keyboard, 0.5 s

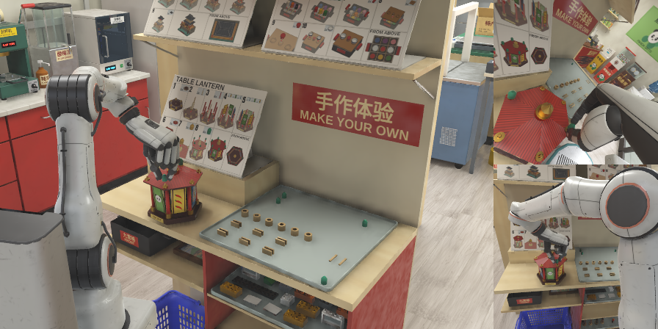R -253 657 1457, 3 100 -4, 97 -4 -23, 1, tips 22 51 176, 23 83 178, 9 64 89, -14 61 79, -31 60 72. Base. Camera 831, 0 39 92, 100 0 0

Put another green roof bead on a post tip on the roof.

> a1 f10 s1 x1
